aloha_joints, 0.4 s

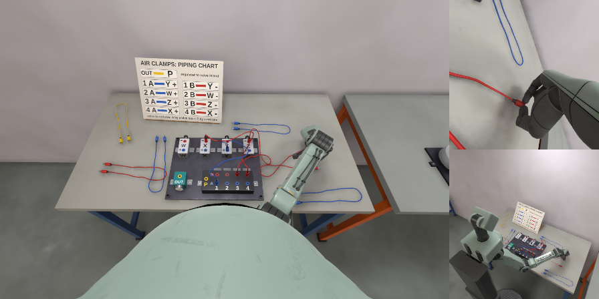R joints 37 26 75 9 -56 -57, 652 -417 25, 5 -49 -87, 99 12 -1, 0, tips 23 42 128, 25 68 131, 8 54 76, -13 52 67. Torso joints 702. Base. Head 0 56. Camera 101 -1 810, 56 0 -83, 0 -100 0
[0.652, 0.450, 1.313, 0.163, -0.980, -0.986, 0.00, 0.023, 0.042, 0.128, 0.025, 0.068, 0.131, 0.008, 0.054, 0.076, -0.013, 0.052, 0.067, 0.702, 0.000, 0.000, 0.000, 0.001, 0.977]

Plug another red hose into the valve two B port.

[0.666, 0.466, 1.230, 0.186, -0.909, -1.020, 0.00, 0.024, 0.048, 0.125, 0.026, 0.061, 0.127, 0.008, 0.054, 0.076, -0.013, 0.052, 0.067, 0.702, 0.000, 0.000, 0.000, 0.001, 0.977]
